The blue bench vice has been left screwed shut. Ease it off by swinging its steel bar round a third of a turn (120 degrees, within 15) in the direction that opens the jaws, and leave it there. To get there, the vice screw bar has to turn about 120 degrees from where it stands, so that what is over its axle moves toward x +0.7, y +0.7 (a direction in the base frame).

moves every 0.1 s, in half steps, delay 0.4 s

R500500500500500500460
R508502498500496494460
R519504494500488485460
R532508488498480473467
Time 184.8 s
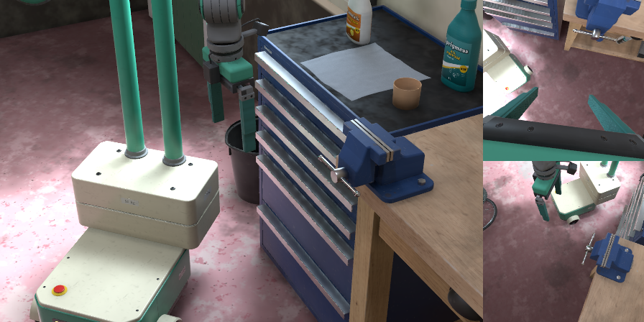C534 R492722598505600498546496411128e486666694

R545514484494472462500
R553514481491466457500
R557514482488464456500e498490480
R559516481486464456500
R559516481482466455500
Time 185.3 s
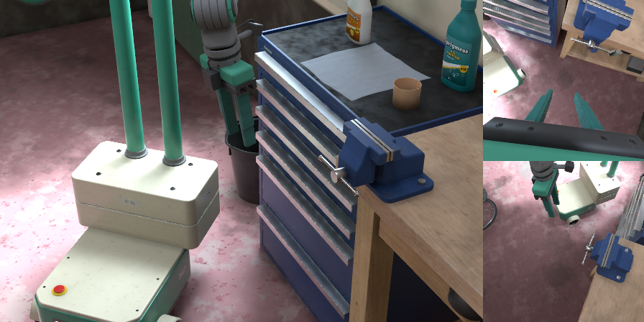C534 R498724595524597499557485419055e486665692

R562518483478464457500
R564518482472464458500
R570522482468464460500
R572526483463464462500e497546478
R576534482456462468500
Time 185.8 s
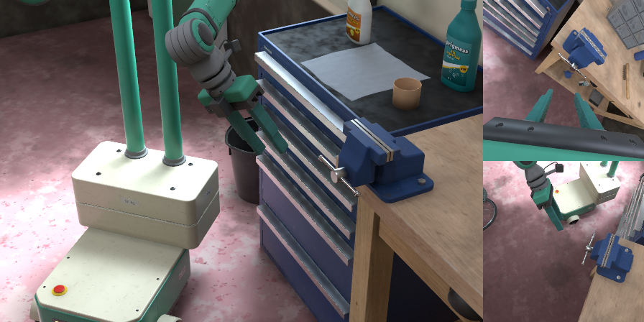C534 R513728591557582499567453443055e486665688

R585540484448460476500
R590548486450464487500
R589552491456470493500e489564493
R582552495468480498500e491546492
R570546497483492499500
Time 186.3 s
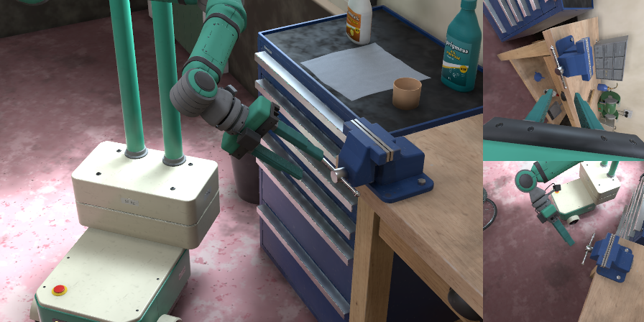C534 R533735586581559500559420490055e485677681

R554536500
R538524501500500500500
R521514502
R506506500
hold
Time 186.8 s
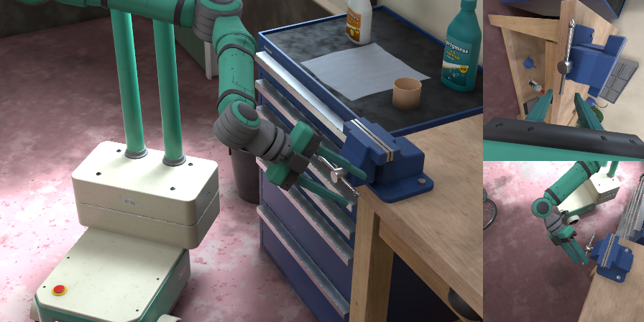C534 R556749583583556500554420525055e482693678

R500500500
R501500502500500500460
R501504502500500500460
R499510504500500500467
R501510508506504498500
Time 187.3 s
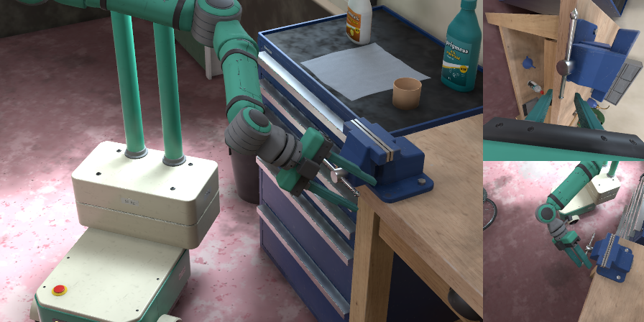C534 R558751583583556500554420525055e482694677

R503516510516510499497
R501526510530520501500
R500534513544528501500e503478497
R497536516552532500500e505474494
R496536520554534500500e505474496
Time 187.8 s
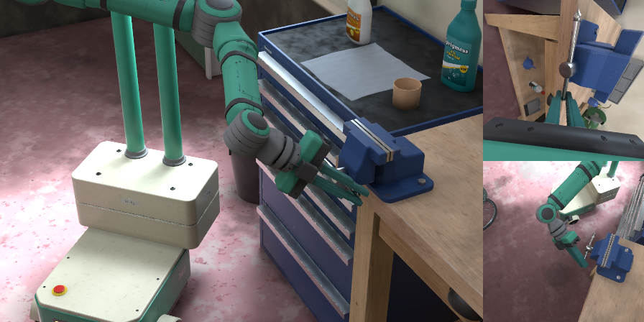C534 R558753584583556499555418518012e482695678

R492532521554536500508
R493526523556536499507
R491522524556534499500
R489520525555534501500
R487518525555534501500
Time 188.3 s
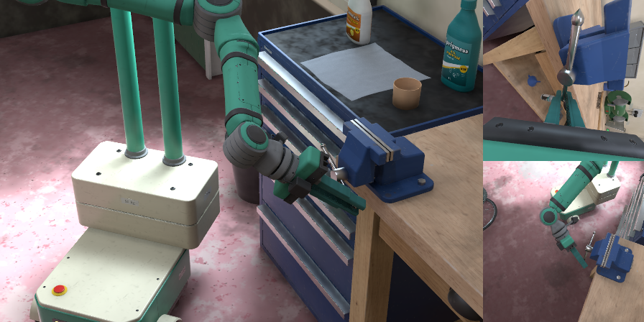C534 R557762586583556499553421470012e483690677

R487514525555536501500e503460495
R487512525555536501500e503456495
R486508528554536500500e503458495
R484506530554536500500e502464499
R484504530552534500500e502480514
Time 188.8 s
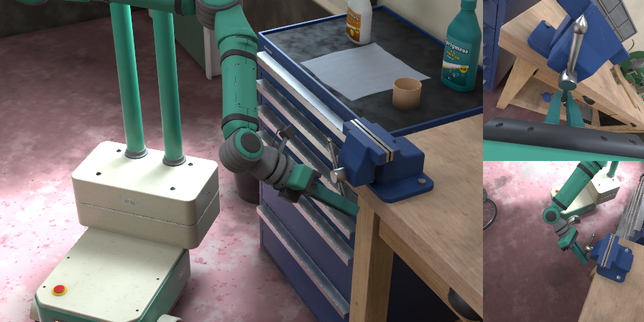C534 R554768593583556500531454417012e484680676

R485500532552534500500e505494528
R484496535552536500500e505488528
R485492532549534501500e504482526
R486490530544528501500e504484526
R489490525535522499500e503490522
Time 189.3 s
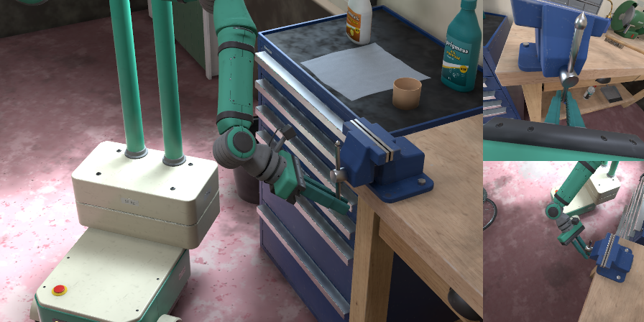C534 R550770600583556500499502400012e485673678

R493490519525516498500e503500524
R497494511515510500500e502506520
Re501504510
hold
R503500501
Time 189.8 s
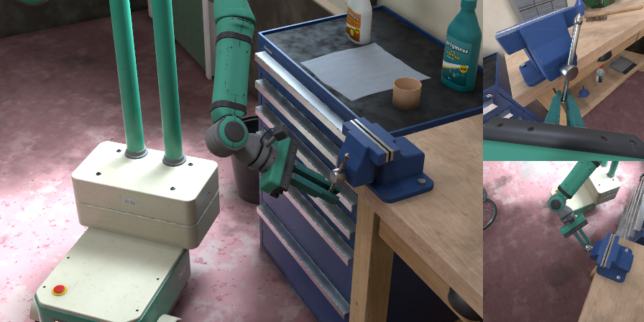C534 R547768607583556500475538411012e486670685

R503500501500500500540
R503500501500500500540
R500500500498498501538
hold
R499500498500500500500
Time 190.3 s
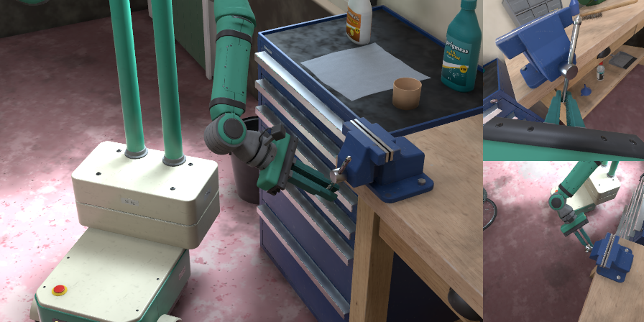C534 R546768608583556500473540412027e486671687

R485490499
R461474498
R434456498
R411440499
R404434501
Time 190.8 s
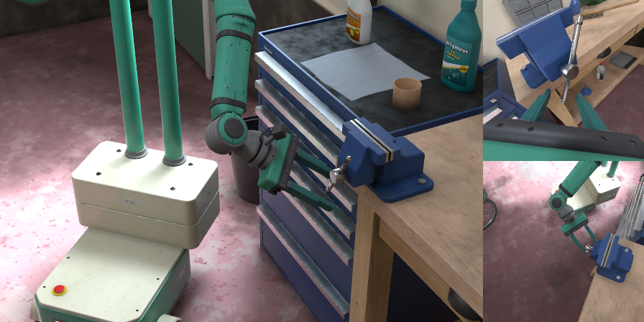C534 R545767608583556500473540412065e486670687

R410438499
R437458501
R473480500
hold
hold
